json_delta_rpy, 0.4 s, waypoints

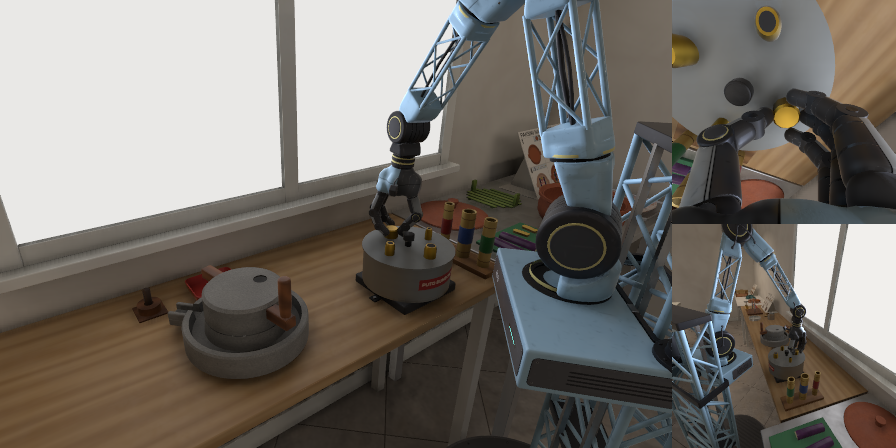R 424 -276 160, 6 0 -100, 98 -17 6, 33, tips 0 -26 175, 30 11 174, 0 31 179, -30 12 174. Camera 361 797 657, 19 -89 -42, -98 -21 2

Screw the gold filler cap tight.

{"arm": {"position": {"x": 2.9, "y": 1.2, "z": 0.5}, "rotation": {"roll": -0.3, "pitch": 0.5, "yaw": -37.7}, "grip": 0.12, "thumb": {"thumb_x": 0.0, "thumb_y": 22.1, "thumb_z": -8.8}, "index": {"index_x": 0.0, "index_y": -1.6, "index_z": -0.4}, "middle": {"middle_x": 0.0, "middle_y": -21.5, "middle_z": -6.1}, "ring": {"ring_x": 0.0, "ring_y": -1.7, "ring_z": -0.4}}}
